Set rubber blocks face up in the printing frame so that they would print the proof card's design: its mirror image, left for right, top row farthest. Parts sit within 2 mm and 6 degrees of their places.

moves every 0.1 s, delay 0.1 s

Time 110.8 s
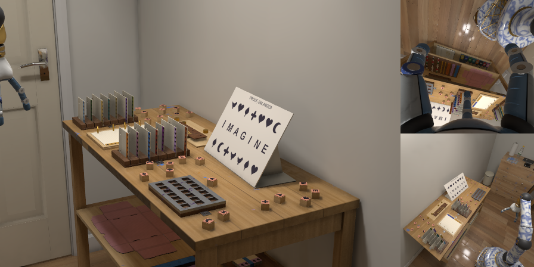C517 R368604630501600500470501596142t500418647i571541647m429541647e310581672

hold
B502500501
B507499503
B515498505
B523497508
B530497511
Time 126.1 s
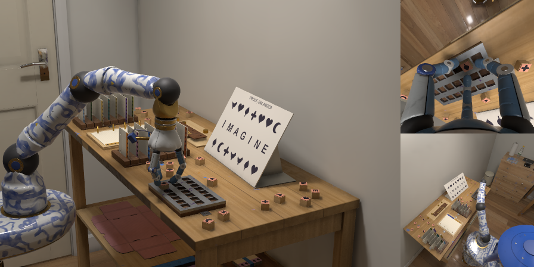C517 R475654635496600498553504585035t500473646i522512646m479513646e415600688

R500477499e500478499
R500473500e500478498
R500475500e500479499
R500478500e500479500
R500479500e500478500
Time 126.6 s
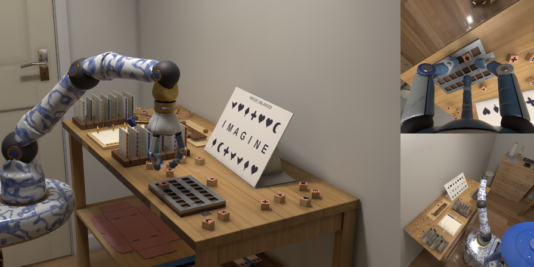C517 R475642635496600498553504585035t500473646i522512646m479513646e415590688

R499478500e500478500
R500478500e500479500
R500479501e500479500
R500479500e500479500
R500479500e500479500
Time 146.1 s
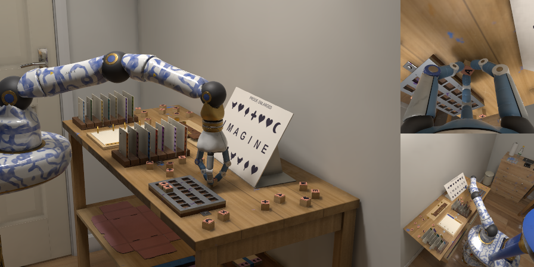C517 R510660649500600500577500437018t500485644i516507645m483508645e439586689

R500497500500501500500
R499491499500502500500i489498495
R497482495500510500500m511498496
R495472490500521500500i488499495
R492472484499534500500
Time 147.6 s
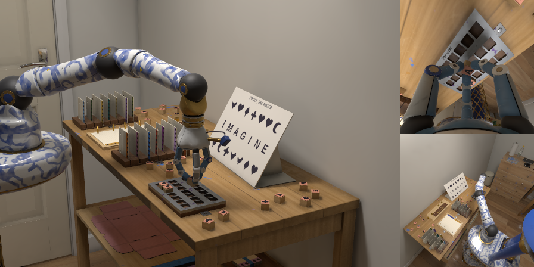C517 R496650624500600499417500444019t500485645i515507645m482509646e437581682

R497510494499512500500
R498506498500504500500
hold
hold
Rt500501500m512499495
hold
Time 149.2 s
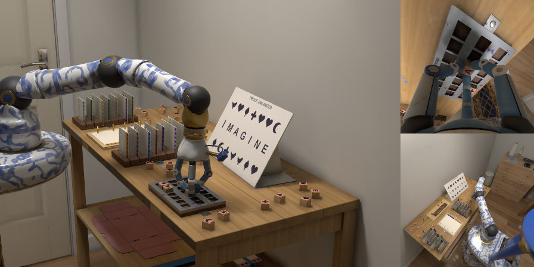C517 R495657622495600496411494455019t500485645i515508646m482509646e438588680

Ri488499495m513499495
Rt500503498i491495496m510495496
hold
Rt500497499i502502499m498502499
R500500500
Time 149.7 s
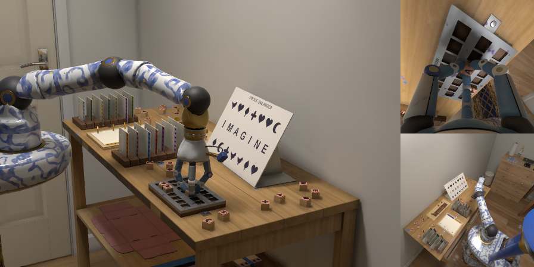C517 R495658622495600496411494455019t500485644i515507646m482508646e439588680

Rt500497499i501505499m499504499
Rt500494500i501505499m498504500
Rt500495501i501505500m497503501
Ri504502501m498501501
Rt500498502m500499501
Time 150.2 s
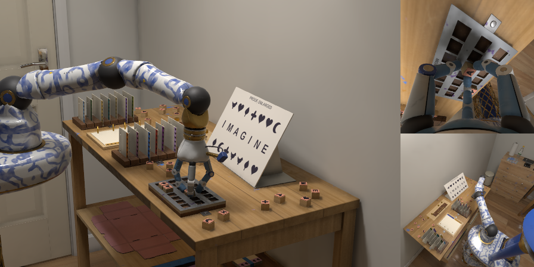C517 R495658622495600496411494455029t500478644i517513644m479513645e439588680

Rt500498502i503499502
Rt500497501
Rt500496502
Rt500495502
Rt500494502
hold
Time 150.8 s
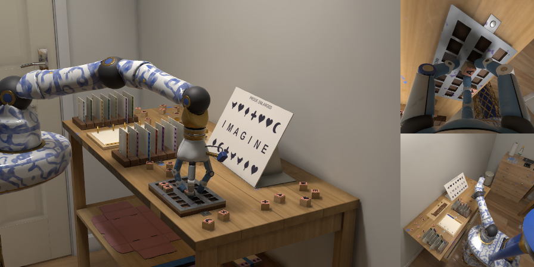C517 R495658621495600496411494455034t500475646i521513647m479512646e439588680

R500500500
R500499500t500499501
R500496500t500503499
R500494500t500504499
R500494500m500500501
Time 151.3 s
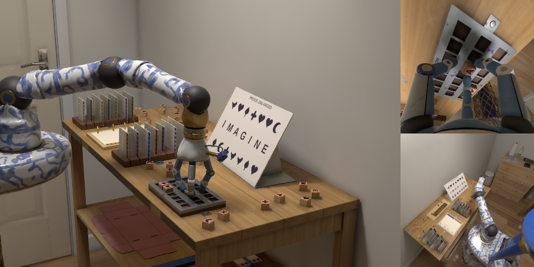C517 R495657622495600497411494455036t500471648i521513647m479512646e439588680

hold
hold
hold
R499495501t500495500i505503500m495503500
R499488504t500490500i510505500m490506500
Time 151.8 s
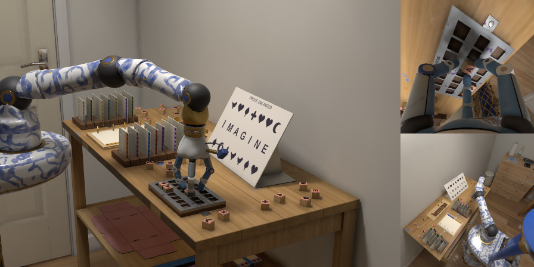C517 R495656622495600496411494455035t500474647i521513647m479512647e438587680

R497474514500498500500i509505500
R493461526501497500500
R489452543502495500500
R486452555502493501500
R485464563502491501500e483466553
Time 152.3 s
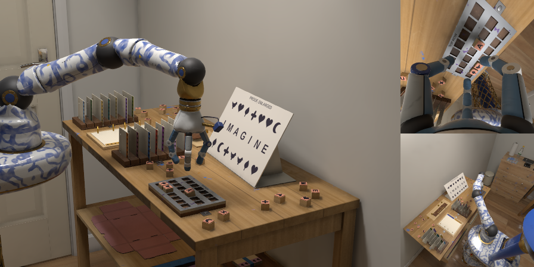C517 R492638635496600498414496450056t500464647i531518647m469518647e436575691

R484477565502491502500
R484489565502492502500
R484496565502492502500
R483499565503491501500
R484500565503491501500e473486540
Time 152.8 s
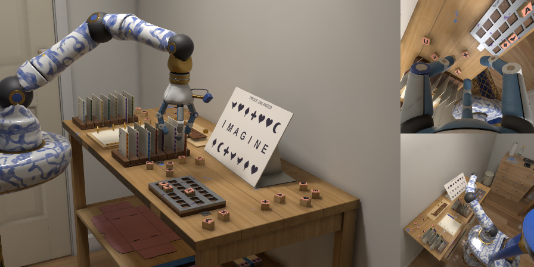C517 R484630668495600500422496437056t500464647i531518647m469518647e425560717

R484500565502491501500
R484500565502492501500
R484500565502492501500
R484500564503491501500
R484500564503491501500e472495524
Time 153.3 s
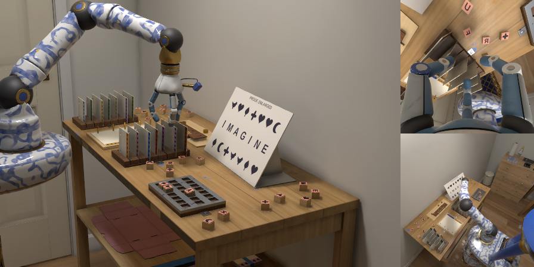C517 R477630703495600502433499426056t500464647i531518647m469518647e409553736

R484500563502492501500
R485500564502492500500
R485500564503492500500
R484499564503491500500
R484499564502491500500e479503517
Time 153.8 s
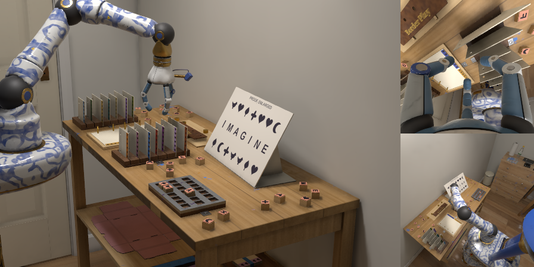C517 R469630736495600505445502416056t500464647i531518647m469518647e395550747

R485500565502491500500e482506517
R485501564503492500500e485507515
R485502564503492500500e487508514
R484504564503492500500e489510514
R485513564503492499500e492515516
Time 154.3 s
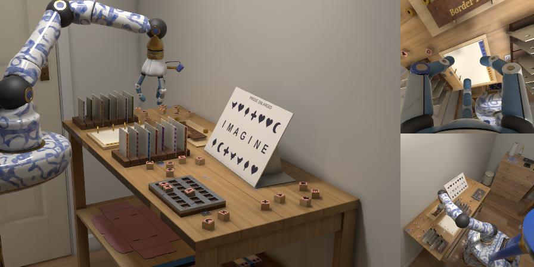C517 R462630770494600508459505409056t500464647i531518647m469518647e385553756

R485524562503492499500e495520518
R486535560503492499500e498525520
R487542554503493499500e500528520
R491542540502495499500
R495536525502497499500
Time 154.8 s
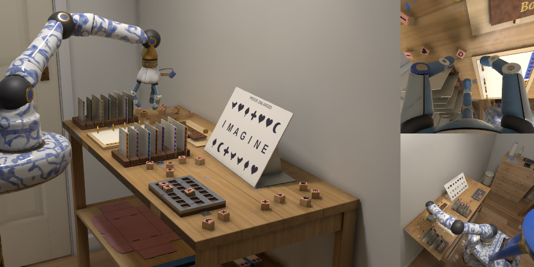C517 R454646801494599510472508404056t500464647i531518647m469518647e383565766

R498523511502498500500
R500512503
hold
R501501499
hold
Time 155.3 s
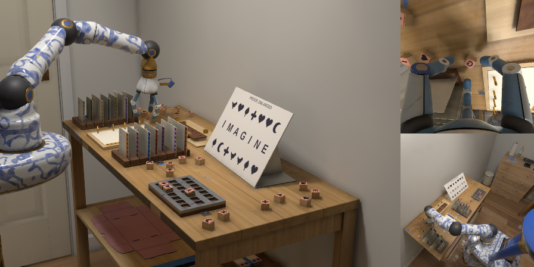C517 R454655806493599512474509404056t500464647i531518647m469518647e384571769

hold
hold
R500504499t500503500i497498500m503498500
R500508498500501499500t500509500i493496500m508495500
R500511498t500512500i489494500m511494500
R500512499500501500500t500512500i489494500m511493500
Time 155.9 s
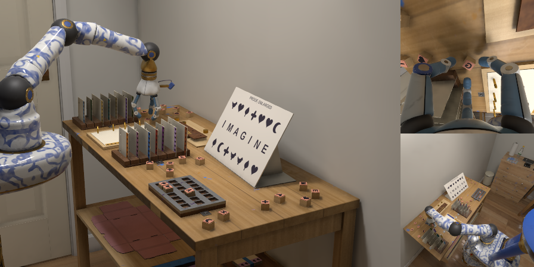C517 R454657805494599512473510404046t500470647i527516647m473515647e384571769

R500511499t500511500i490494500m510494500
R500507500t500504499i495497498m506497498
R500503500t500502500i498499500m503499500
Rt500502500i497499499m504498499
Rt500505498i493496497m508496497
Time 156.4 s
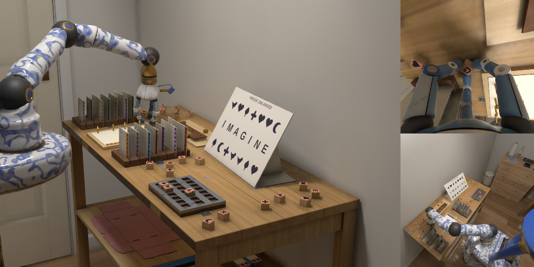C517 R454661805494599512473510404024t500481646i518510647m482510647e385573770

Rt500508496i489494495m512494494
Rt500508496i488494494m512494493
Rt500506498i488495495
R500499499i487496495m512496495
R500495499
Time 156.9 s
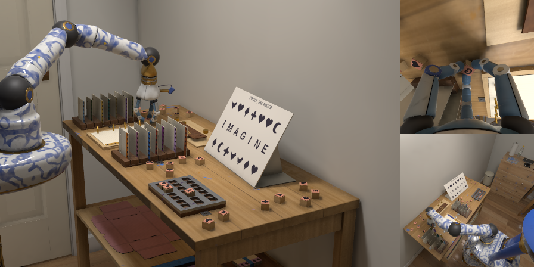C517 R454661805494599512473510404018t500485645i517508646m484507646e385573770

R500488499t500504498m512497495
R503473493500499500500
R507459484500498500500e499481490
R515450467500496500500
R521448453499494500500i487496494
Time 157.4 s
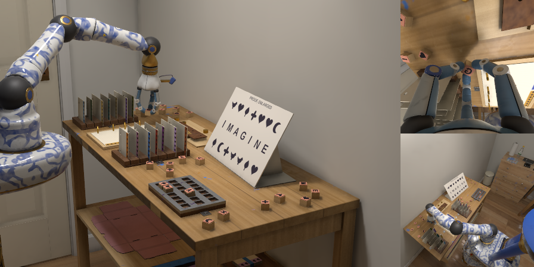C517 R456648800494599512475510404018t500485645i517509646m484507646e384568767

R525447443499493500500m513497495
R525447438499492500500
R524446436499492500500e515477472
R524446436499492500500m513498494
R523447436499492500500t500503499
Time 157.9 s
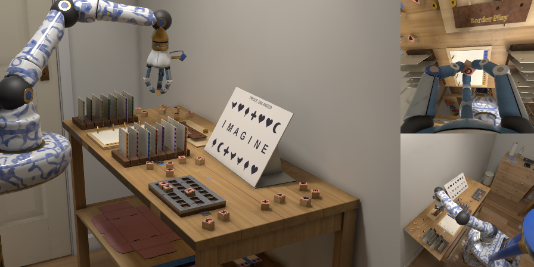C517 R468620770494599510488510401018t500485645i517509646m484508646e389553753

R522450435499492500500
R520461435499493500500m513498495
R520473436499493500500
R519486436499492500500e522500477
R517495435499492500500i487497494e522502478
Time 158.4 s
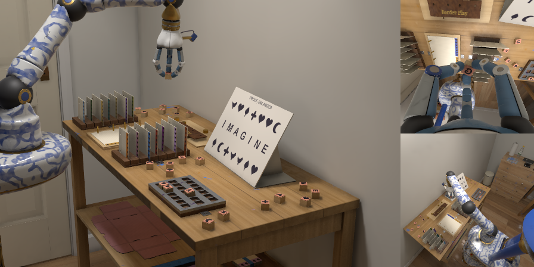C517 R478600736493599509501509400019t500485645i517509646m484508646e399546737

R515500434499492500500e521503476
R515501434499492499500i486497494e522503474
R514501434500493499500t500502499e522505473
R512503435500493500500
R511511435499492500500
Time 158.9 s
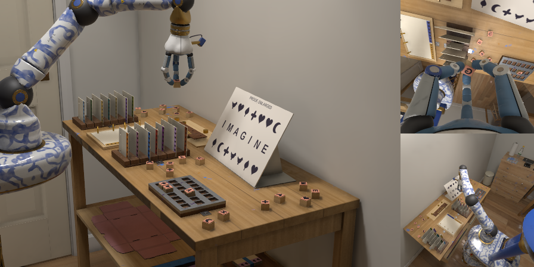C517 R485600701493599507515508402019t500485645i517509646m484508646e411548724

R510521434499492499500
R509533433499493499500m514498494
R508542434499493499500
R507547433499492499500
R506548433499492499500e524527466
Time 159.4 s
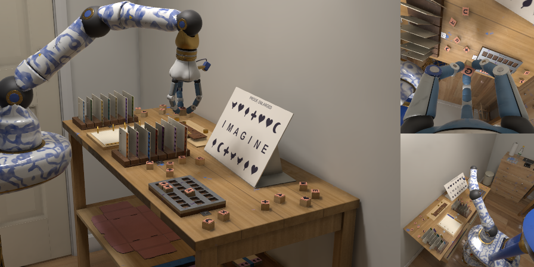C517 R489615667492600505529508405019t500485645i517509646m484508646e423554707

R505548433499493499500t500501500e522531463
R504549435499493499500e519533460
R502548442499493499500m514499494
R502547453499494499500
R501543471
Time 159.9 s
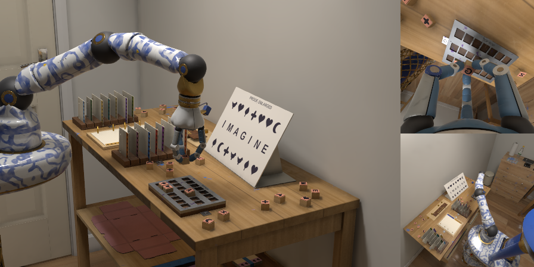C517 R490640634491600504541507409019t500485645i517509646m484508646e433571687

R501537486m513499495
R501524496
R501513500t500501500
Ri487497494
R500501501
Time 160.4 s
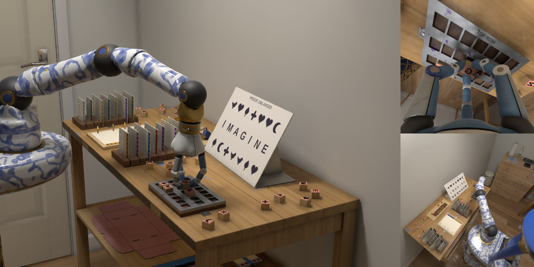C517 R490654628492600503543507410019t500485646i517509646m484508646e436579680

Rt500500499m512499495
R500500500i488498495
R500500500500499499500i489498496m511499496
R501501501499498497500t500502500i487497495m513498495
R501502502498497495500i486496493m514498494
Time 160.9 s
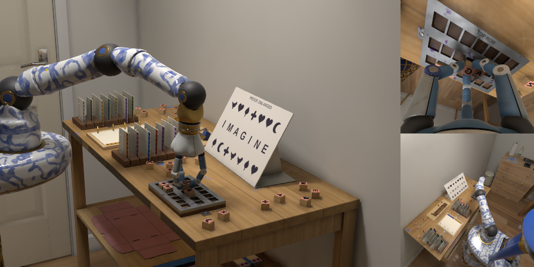C517 R490655628493600503543506410019t500484645i517509646m484508646e436579681

R501503501t500502499i485496493
R500504500i486497494
R500505500t500501499m513499494
R500505500
R500504500
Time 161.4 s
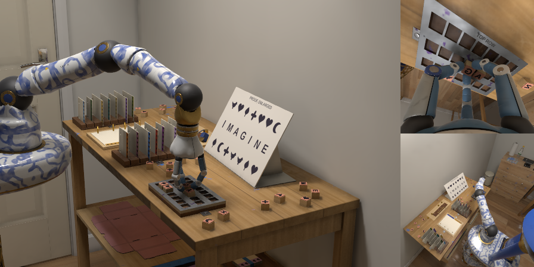C517 R491657628497600501545502411019t500485645i517509646m484508646e435577684

R500503500m514498495
hold
R500500500i486497494
R500500500t500501500
hold
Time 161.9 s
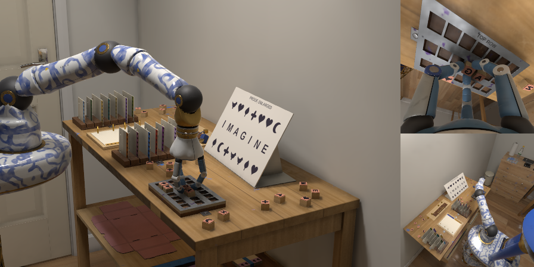C517 R491658628497600501545503411019t500485645i517509646m484508646e436577683

Rt500497499i502501499m498501499
hold
Rt500497499i502502499m498502499
Rt500496500i502502500m498502500
Rt500494501i504503501m497503501
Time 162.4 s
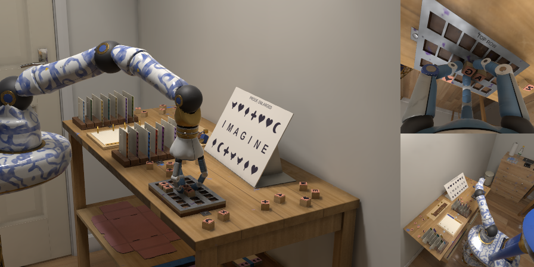C517 R491658628497600501545503411025t500482644i519510645m481510646e436577684

Ri503501501m497502501
Rt500496502i501501501m498501501
Rt500497501
Rt500498501
hold
Ri500500501
hold
Ri499500501
R500500500t500498500i503502500m497502500
R500496501t500492500i509506499m492505500
